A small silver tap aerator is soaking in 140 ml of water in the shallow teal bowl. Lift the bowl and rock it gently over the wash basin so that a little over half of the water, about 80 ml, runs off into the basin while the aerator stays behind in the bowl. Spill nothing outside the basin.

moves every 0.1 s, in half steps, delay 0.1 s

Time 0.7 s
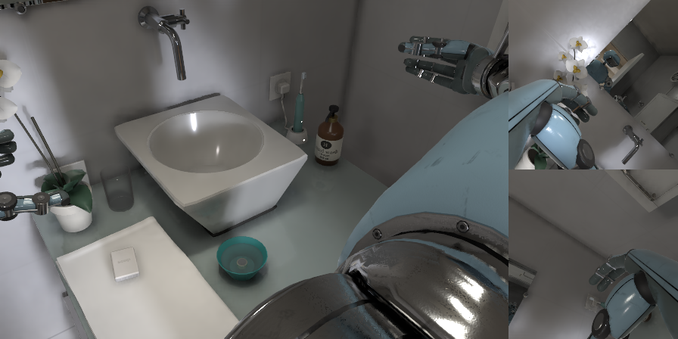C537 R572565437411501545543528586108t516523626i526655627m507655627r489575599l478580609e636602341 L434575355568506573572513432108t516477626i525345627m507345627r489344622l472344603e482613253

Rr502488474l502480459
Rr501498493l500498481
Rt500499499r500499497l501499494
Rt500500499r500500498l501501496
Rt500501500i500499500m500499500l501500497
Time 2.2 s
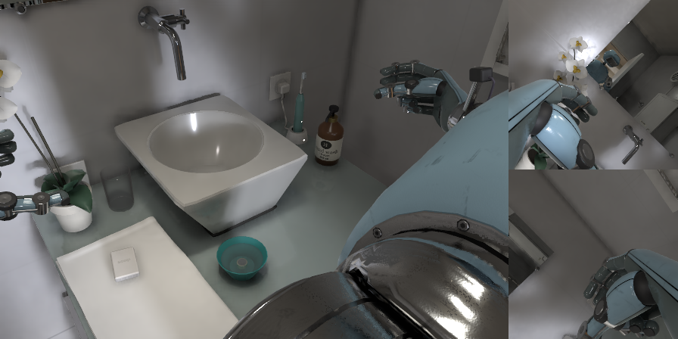C537 R561581429408519535536499593062t516542628i526620627m506621627r491563571l479561563e638603329 L434575355568506573572513432108t516477626i525345627m507345627r489344622l472344603e482613253

R462554474518486474500t500512500
R460554473519486472500t500512500
R460554473519486472500
R461552471518486474500i500497499m500497499r500500499l501500499
R460552473518486474500t500504499i499500500m501500500r499500500l501500500
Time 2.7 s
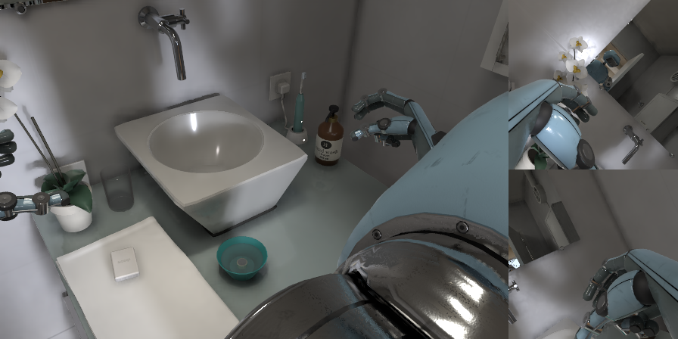C537 R549598420412538528518472594043t516557628i526616627m506617627r491563571l480561563e633606319 L434575355568506573572513432108t516477626i525345627m507345627r489344622l472344603e482613253

R462554474518486474500t500501500i500501500
R462554474518486474500t500505500i500498500m500498500r500500499l500500499
R462554474518486474500t500502500i500501500m500501500r500500501l501500500
R460554473516486472500m500501500l501500500
R460556473517486471500
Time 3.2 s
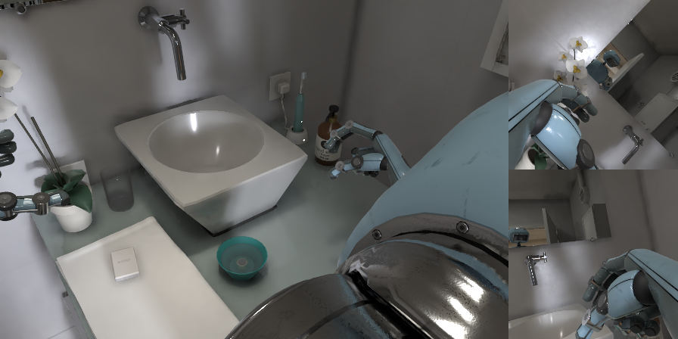C537 R539613413421555526497454589040t516561627i525617627m507617627r491563572l479561563e627609314 L434575355568506573572513432108t516477626i525345627m507345627r489344622l472344603e482613253

R462556474519486472500
R462556474518486474500
R462554474518486474500
R462556474518486474500
R462558474518488474500
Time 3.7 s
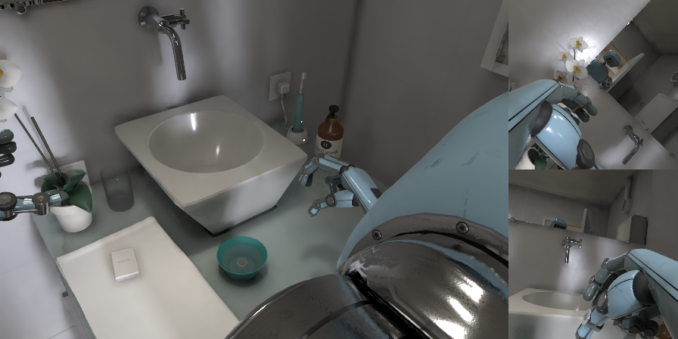C537 R528629406434569528472443577040t516561627i525617627m507617627r491563572l479561563e619613310 L434575355568506573572513432108t516477626i525345627m507345627r489344622l472344603e482613253

R461558476519488472500
R462558477517486471500
R464560478516486472500e465510495
R465560481518486474500
R466560482518486474500
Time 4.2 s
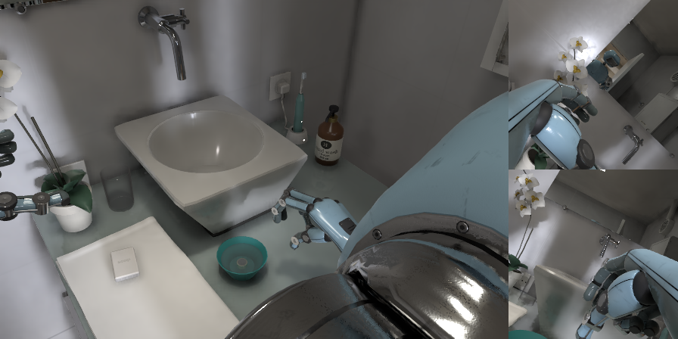C537 R519646400450579534448440561040t516561627i525617627m507617627r491563572l479561563e607616306 L434575355568506573572513432108t516477626i525345627m507345627r489344622l472344603e482613253

R473556486515490478500
R478552493507494486500
R483544496
R491530499e479502505
R497516501500500500500e496500507
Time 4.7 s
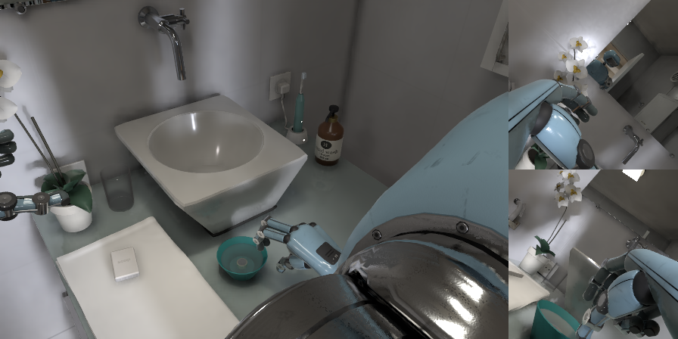C537 R513658398457582538439442554040t516561627i525617627m507617627r491563572l479561563e597617306 L434575355568506573572513432108t516477626i525345627m507345627r489344622l472344603e482613253

R500506500e501500506
Re502502501
hold
Ri500499500m500499500
R497502501t500504499i500495500m500495500
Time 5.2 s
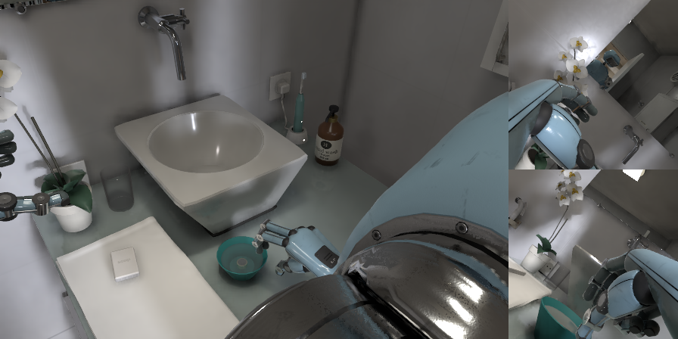C537 R513660398457582538439442554040t516561627i525617627m507617627r491563572l479561563e597618306 L434575355568506573572513432108t516477626i525345627m507345627r489344622l472344603e482613253

R491506499
R483516500t500504499i500495500m500496500e484502509
R477528506t500502500i500499500r500501499e476504518
R476538510t500505500i500497500m500496500r500500497l501500497e468506522
R478540514t500501500i500499500m500499500r500501500l501500500e467506528
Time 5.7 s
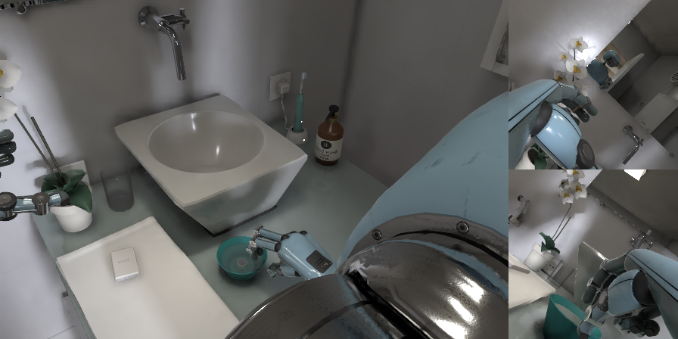C537 R508666400457582538439442554028t517567627i525611627m507611627r491563571l479561562e591618309 L434575355568506573572513432108t516477626i525345627m507345627r489344622l472344603e482613253

R481536514r500500501e475504529
R485530512e484502528
R492522509e490502522
R496514507498500499500e495502514
R496508502e500500507
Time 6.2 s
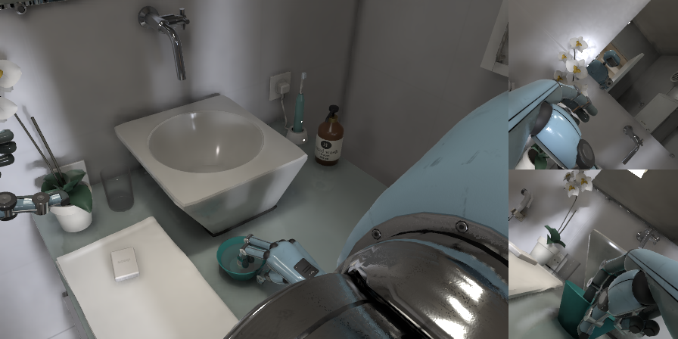C537 R505673402457582538439442554027t516567626i525611627m507611627r491563572l480561563e586619315 L434575355568506573572513432108t516477626i525345627m507345627r489344622l472344603e482613253

hold
hold
Rm499499500
Rt500505501i500488498m499489497
Rt502512499
Rt502514498i499489497m500489496
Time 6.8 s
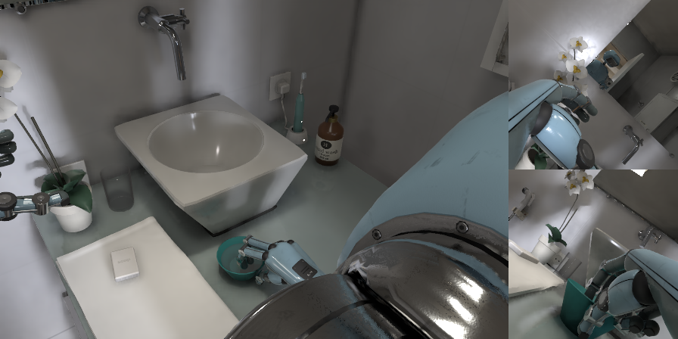C537 R505673402457582538438443554017t517570627i525604626m506604625r491563572l480561563e586619317 L434575355568506573572513432108t516477626i525345627m507345627r489344622l472344603e482613253

Rt502514496i498489496m500489495
Rt502515495i498489496m499490495
Rt503519492i498489496m499490495
Rt502515494i498490496m499490495
Ri498489496m500490495
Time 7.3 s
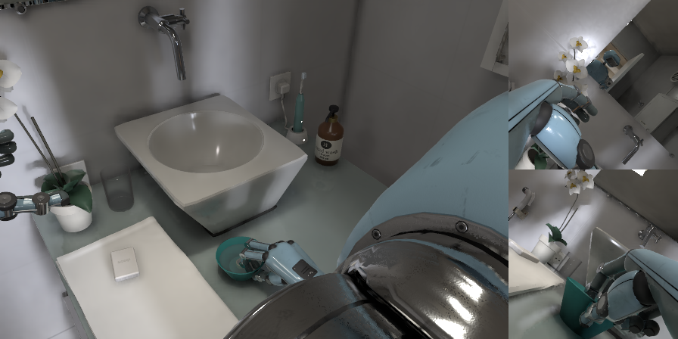C537 R505674402457582537438443554000t518580626i524597624m505595621r491563572l480561563e586619317 L434575355568506573572513432108t516477626i525345627m507345627r489344622l472344603e482613253

Rt503516494
Rt503516493
Rt503519492
hold
hold
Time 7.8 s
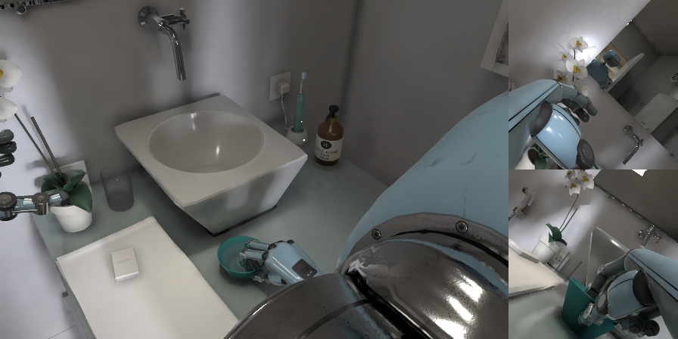C537 R505674402457582537438443554000t519580626i524596624m506594621r491563572l480561563e586619317 L434575355568506573572513432108t516477626i525345627m507345627r489344622l472344603e482613253

hold
R502498501
hold
hold
hold
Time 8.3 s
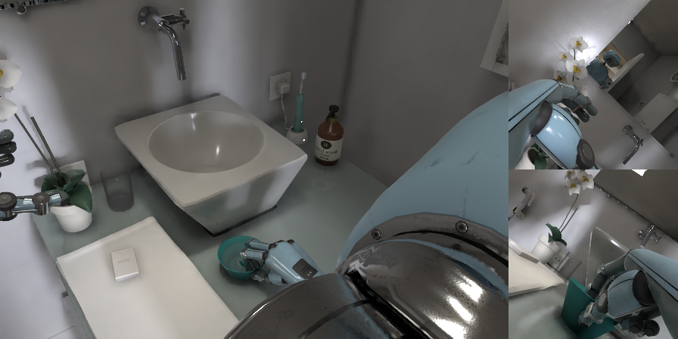C537 R505674403457582537438443554000t519580626i524597624m506594621r491563572l480561563e586619317 L434575355568506573572513432108t516477626i525345627m507345627r489344622l472344603e482613253

R501494498
R502488497503500499500
R503480495504500498500e521500495
R504472493504500498500e529500493
R504462491504500501500e533498491
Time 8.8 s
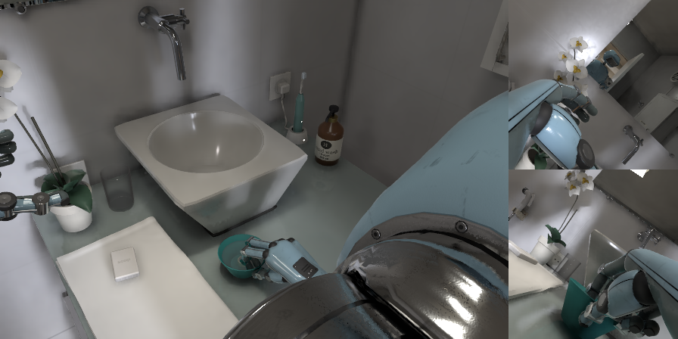C537 R505671402458582539438443554000t519580626i524597624m506594621r491563572l480561563e589619316 L434575355568506573572513432108t516477626i525345627m507345627r489344622l472344603e482613253

R502452489504500501500
R502442487
R505434486
R505424486
R505416486
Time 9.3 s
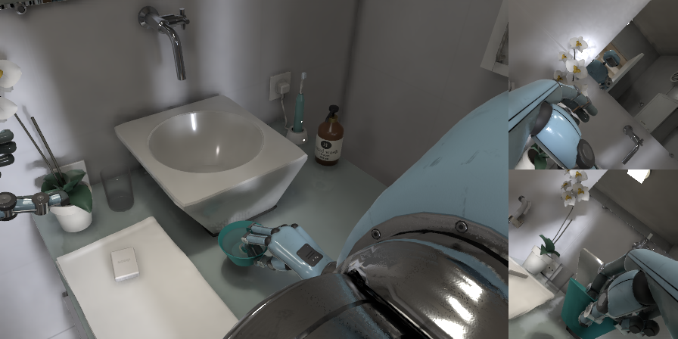C537 R506656399459582540437443553000t519580626i524597624m506594621r491563572l480561563e602618313 L434575355568506573572513432108t516477626i525345627m507345627r489344622l472344603e482613253

R503412488
R501412491
R499412502502502501500
R497414515
R490426537
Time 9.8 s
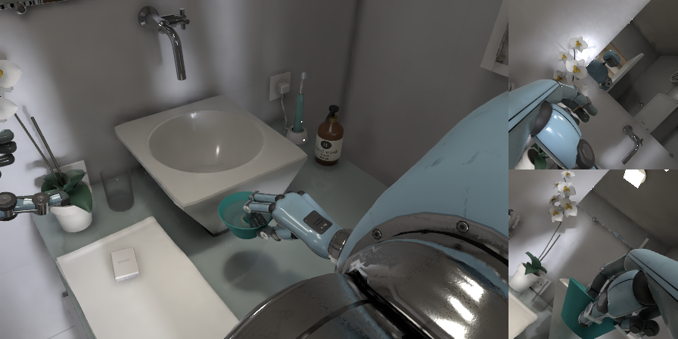C537 R507635397459582540438443553000t519580626i524597624m506594621r491563572l480561563e612616319 L434575355568506573572513432108t516477626i525345627m507345627r489344622l472344603e482613253

R482442558
R478462575
R477478584
R476488585
R476494585502502501500
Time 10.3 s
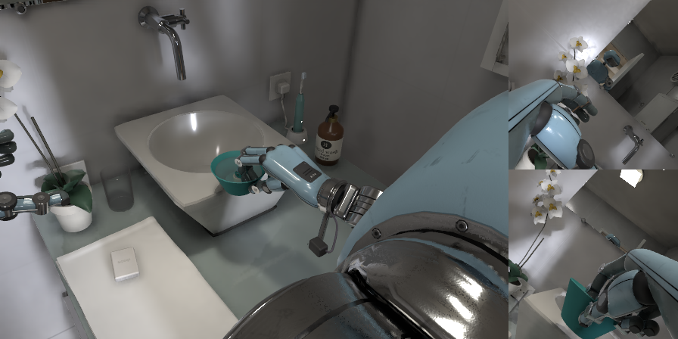C537 R501621415459582540438442553000t519580626i524597624m506594621r491563572l480561563e610613346 L434575355568506573572513432108t516477626i525345627m507345627r489344622l472344603e482613253

R479498585
R479500585
R477500584
R478502582
R480502576
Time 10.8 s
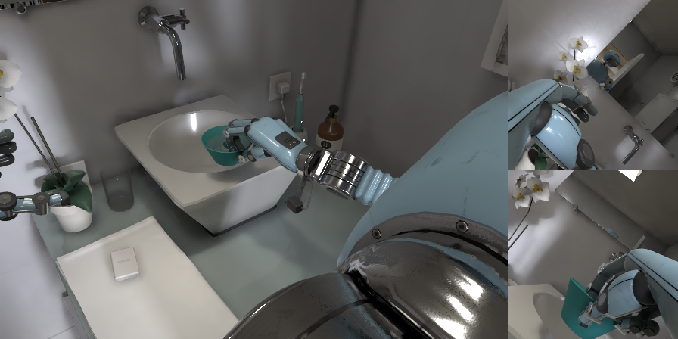C537 R494621439459582541438442553000t519580626i524597624m506594621r491563572l480561563e600608363 L434575355568506573572513432108t516477626i525345627m507345627r489344622l472344603e482613253

R481502567
R485502555
R487504547
R490504537
R493500529
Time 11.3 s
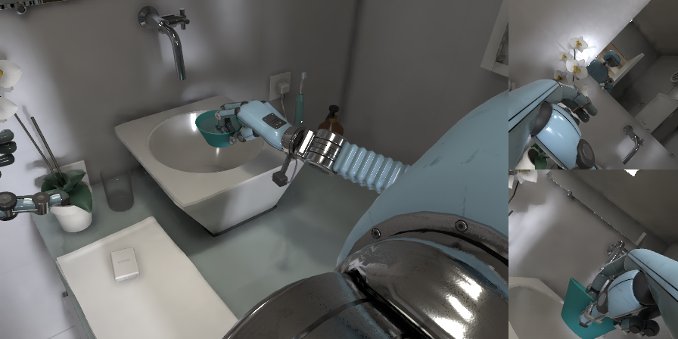C537 R490622455459581541438442553000t519580626i524597624m506594621r491563572l480561563e592603373 L434575355568506573572513432108t516477626i525345627m507345627r489344622l472344603e482613253

R497498519
R497498512
R499500504
hold
hold
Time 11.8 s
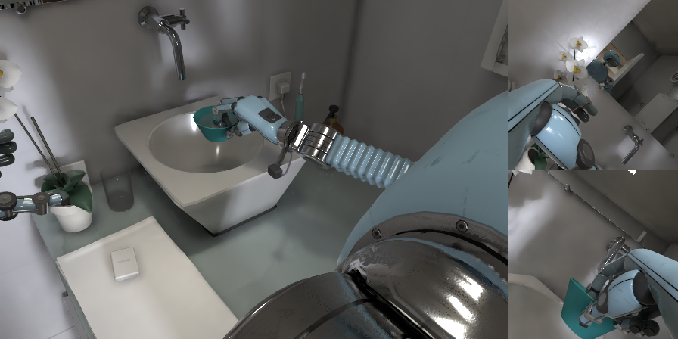C537 R488623459459581541438442553000t519580626i524597624m506594621r491563572l480561563e590601375 L434575355568506573572513432108t516477626i525345627m507345627r489344622l472344603e482613253

hold
R500498500500502500500
R500498500498502499500
R501498498498500496500
R501496498498500496500
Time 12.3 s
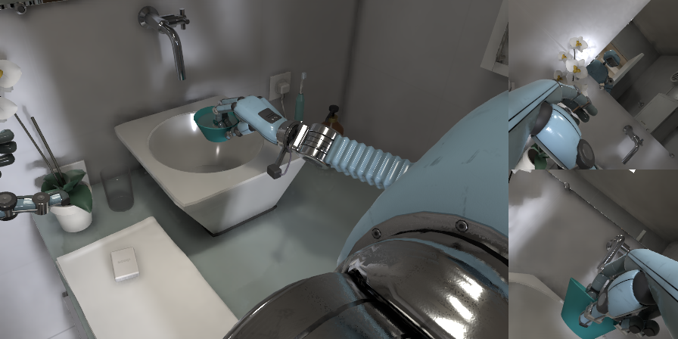C537 R488623459460582541438443554000t519580626i524597624m506594621r491563572l480561563e590601376 L434575355568506573572513432108t516477626i525345627m507345627r489344622l472344603e482613253

R500496500496500495500
R498496499493500493500
R500496500492500490500e514468533
R500496500492500490500
R500494500491500489500
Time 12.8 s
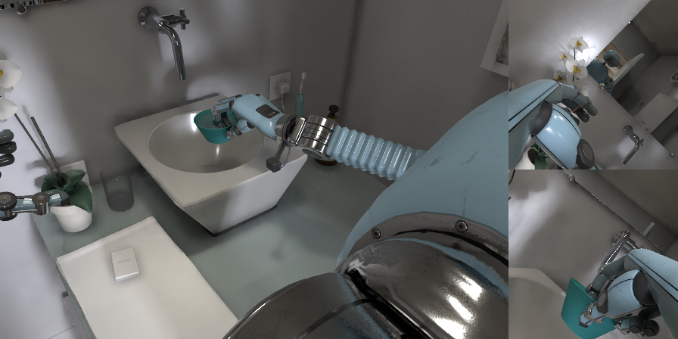C537 R488623459466587536434451557000t519580626i524597624m506594621r491563572l480561563e593595382 L434575355568506573572513432108t516477626i525345627m507345627r489344622l472344603e482613253

R498496499489498488500
R498496499489498488500
R500494500489500488500
R499494502489500488500
R499494502489500488500
